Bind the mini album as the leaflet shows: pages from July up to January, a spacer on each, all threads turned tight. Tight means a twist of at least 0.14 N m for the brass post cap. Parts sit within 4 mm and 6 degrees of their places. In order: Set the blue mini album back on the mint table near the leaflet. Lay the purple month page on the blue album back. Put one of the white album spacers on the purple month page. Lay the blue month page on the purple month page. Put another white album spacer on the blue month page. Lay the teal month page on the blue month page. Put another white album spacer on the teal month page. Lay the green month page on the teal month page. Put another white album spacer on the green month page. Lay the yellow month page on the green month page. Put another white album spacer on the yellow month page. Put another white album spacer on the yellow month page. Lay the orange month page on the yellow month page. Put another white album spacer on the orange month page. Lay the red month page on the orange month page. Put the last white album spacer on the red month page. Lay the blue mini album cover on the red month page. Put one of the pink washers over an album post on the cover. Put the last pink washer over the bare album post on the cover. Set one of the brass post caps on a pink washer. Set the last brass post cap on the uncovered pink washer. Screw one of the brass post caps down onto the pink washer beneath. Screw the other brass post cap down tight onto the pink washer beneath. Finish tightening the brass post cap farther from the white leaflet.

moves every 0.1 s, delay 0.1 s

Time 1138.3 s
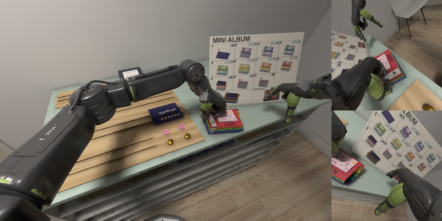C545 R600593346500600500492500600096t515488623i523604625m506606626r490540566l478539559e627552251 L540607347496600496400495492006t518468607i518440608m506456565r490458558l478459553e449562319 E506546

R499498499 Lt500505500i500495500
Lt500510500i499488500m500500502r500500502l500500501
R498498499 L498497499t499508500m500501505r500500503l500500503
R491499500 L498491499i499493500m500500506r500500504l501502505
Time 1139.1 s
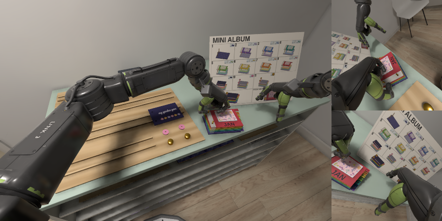C545 R591593347500600500489500599096t515488623i523604625m506606626r490540566l478539559e626552254 L539599347496600496401495489021t517478607i517428608m506456573r490459563l479461558e448559320 E506546

R449498505500496500500 L465485494501485501500m500500501
R446498505500496499500 L458493493501483501500r500501501
R445498506501496500500e483498533 L456497493501482500500r500501501
R445499506501496500500 L455499493501481500500
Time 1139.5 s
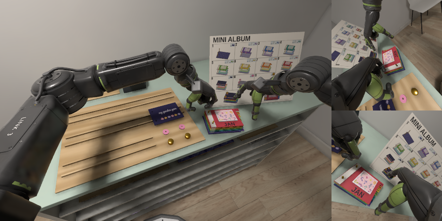C545 R569592350501600500484500599096t515488623i523604625m506606626r490540566l478539559e622553266 L524594345496600497406496466021t517478607i517428608m506456574r490459565l478461560e432553320 E506546

R446499505500496500500 L456499493501482501500
R446499505500496500500 L456499492501482501500
R446499505500496500500 L456500492501482501500
R446499505501496500500e470498532 L456500493501482501500e464494485
